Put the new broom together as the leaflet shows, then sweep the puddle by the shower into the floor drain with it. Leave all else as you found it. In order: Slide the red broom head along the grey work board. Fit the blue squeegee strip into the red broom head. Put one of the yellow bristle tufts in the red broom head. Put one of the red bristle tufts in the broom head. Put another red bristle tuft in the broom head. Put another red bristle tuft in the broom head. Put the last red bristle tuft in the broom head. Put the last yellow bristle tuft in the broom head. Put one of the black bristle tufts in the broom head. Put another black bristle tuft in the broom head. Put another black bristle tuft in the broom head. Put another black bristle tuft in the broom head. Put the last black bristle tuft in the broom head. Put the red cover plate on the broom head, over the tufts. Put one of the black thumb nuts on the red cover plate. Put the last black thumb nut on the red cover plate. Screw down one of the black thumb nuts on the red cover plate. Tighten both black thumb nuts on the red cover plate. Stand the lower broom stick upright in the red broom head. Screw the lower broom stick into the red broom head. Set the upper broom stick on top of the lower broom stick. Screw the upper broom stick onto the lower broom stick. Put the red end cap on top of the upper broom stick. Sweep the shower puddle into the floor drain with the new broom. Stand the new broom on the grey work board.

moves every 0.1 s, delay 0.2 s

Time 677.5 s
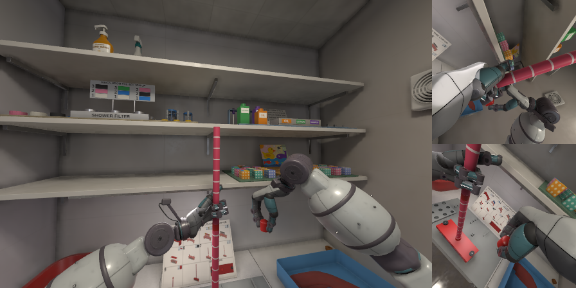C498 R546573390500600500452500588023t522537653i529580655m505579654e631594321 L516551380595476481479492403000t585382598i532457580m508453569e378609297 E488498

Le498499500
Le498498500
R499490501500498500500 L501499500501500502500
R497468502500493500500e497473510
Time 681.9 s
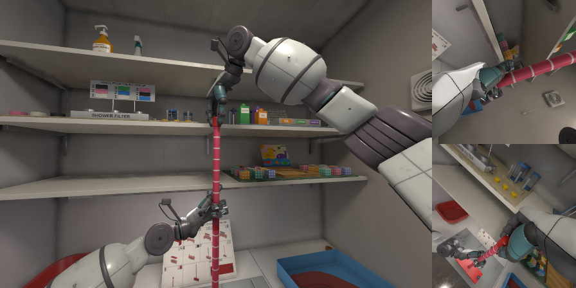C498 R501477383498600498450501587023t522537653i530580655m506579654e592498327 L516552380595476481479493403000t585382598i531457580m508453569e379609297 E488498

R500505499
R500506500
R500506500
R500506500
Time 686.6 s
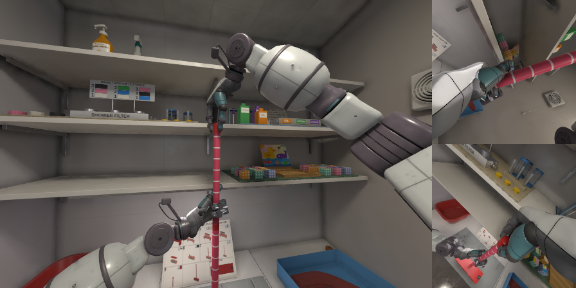C498 R501482383498600498451501587023t522536653i530580655m505578654e595501327 L516551380595477481479493402000t585382598i531457580m508453569e378609297 E488498

Rt500500499i500501500m500501500
Rt500499500i500502500m500502500
Rt500495500i500505500m500506500
R500500500t499490500i500508499m500510500
Rt499489500i500509499m500511500
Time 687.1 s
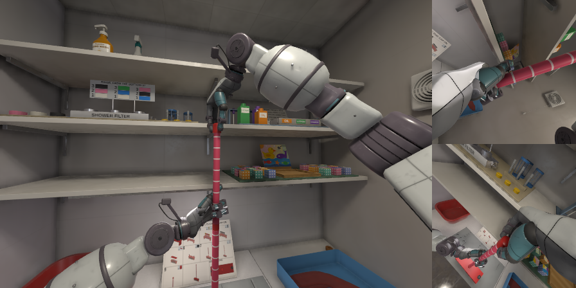C498 R501482383498600498450501587028t522534653i530583655m506581654e595501327 L516551380595477481479493403000t585382598i531457580m508453569e378609297 E488498

Ri500507500m500509500
hold
hold
Ri499501500
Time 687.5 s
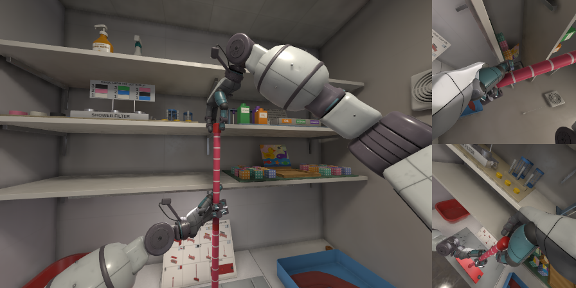C498 R501482383498600498450501587049t521523653i530592654m506592654e595501327 L516551380595477481479493403000t585382598i531457580m508453569e379609297 E488498

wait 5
R500491500
R501478500
R509470504500498500500
R522471511501494499500
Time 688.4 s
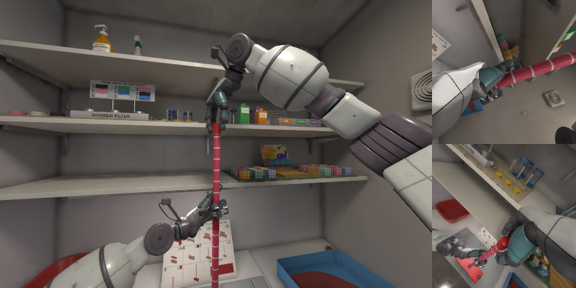C498 R501481383498600497450501587052t521522653i529594655m506595654e594501327 L516551380595477481479493403000t585382598i531457580m508453569e378609297 E488498

R537482518501491499500
R548494524501490499500e514506498
R551509527501490500500e522514500
R548519526501489500500e525520502
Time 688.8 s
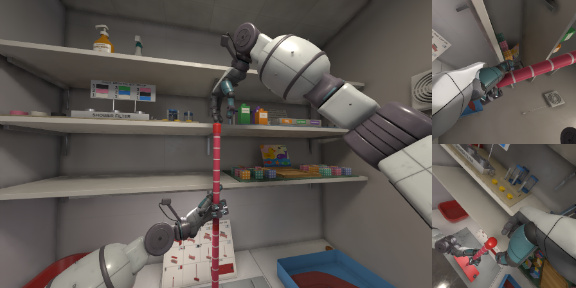C498 R511470388500600498443501582052t521522653i529594655m506595654e594498326 L516551380595476481479493403000t585382598i531457580m508453570e379610297 E488498

R535532520501490499500
R521545516501492499500
R509552511501494499500
R505554510500496500500e527535503
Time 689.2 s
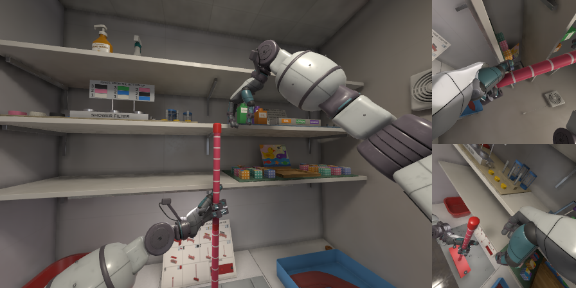C498 R527477397500600499433501574052t521522653i529594655m506595654e601505327 L516551380595477481479493403000t585382598i532457580m508453569e378609297 E488498

R503556509499496500500e525533501
R504555507499496501500
R503557507499496500500
R503556507500496500500
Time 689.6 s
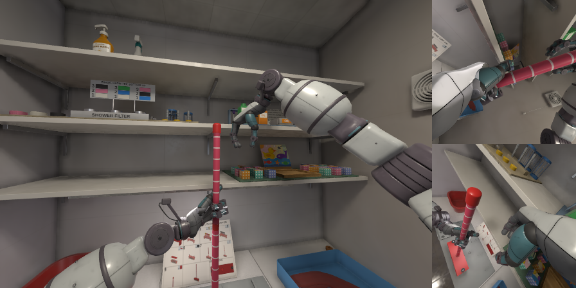C498 R530502402501600500427501569052t521522653i529594655m506595654e614523329 L516551380595477481479493403000t585382598i531457580m508453570e379609297 E488498

R502556508500496500500e519531498
R502557509500496501500e518530497
R503556508499495501500e516529497
R503556507500495501500e515529497
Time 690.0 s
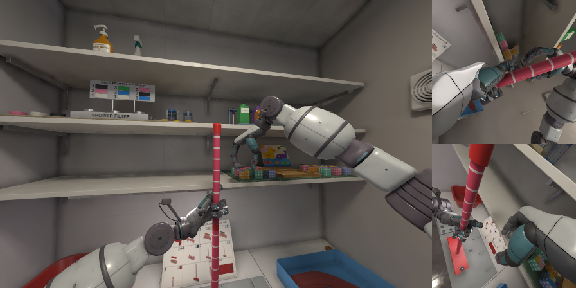C498 R531522404501600500424501565052t521522653i529594655m506595654e620533329 L516551380595477481479493403000t585382598i531457580m508453570e378609297 E488498

R503556507500496500500e514528496
R502556506e513526495
R502556504e514525493
R502558502e514525492
